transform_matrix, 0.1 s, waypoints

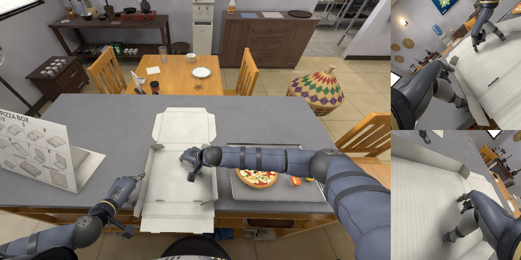R 459 40 14, 1 1 -100, 62 78 1, 69, tips 15 -12 122, 15 101 125, 6 43 74, -10 40 66, -21 39 60. L 338 233 57, 37 -9 -93, -90 21 -38, 70, tips 15 12 123, 15 -102 125, 6 -44 74, -10 -40 66, -22 -39 59. Base. Camera 125 3 679, 64 2 -77, 4 -100 0
right matrix: -0.784 0.621 0.010 0.459 0.621 0.784 0.009 0.040 -0.002 0.013 -1.000 0.014; gripper: 0.069; thumb: 0.015 -0.012 0.122; index: 0.015 0.101 0.125; middle: 0.006 0.043 0.074; ring: -0.010 0.040 0.066; little: -0.021 0.039 0.060
left matrix: -0.227 -0.902 0.366 0.338 -0.974 0.210 -0.085 0.233 0.000 -0.376 -0.927 0.057; gripper: 0.070; thumb: 0.015 0.012 0.123; index: 0.015 -0.102 0.125; middle: 0.006 -0.044 0.074; ring: -0.010 -0.040 0.066; little: -0.022 -0.039 0.059
base: 0.000 0.000 0.000

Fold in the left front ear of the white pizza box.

right matrix: -0.781 0.625 0.005 0.458 0.625 0.781 0.006 0.038 -0.001 0.008 -1.000 0.005; gripper: 0.055; thumb: 0.016 -0.008 0.123; index: 0.016 0.092 0.127; little: -0.021 0.039 0.059
left matrix: -0.235 -0.898 0.372 0.325 -0.972 0.217 -0.091 0.213 0.001 -0.383 -0.924 0.054; index: 0.015 -0.105 0.124; little: -0.021 -0.039 0.059
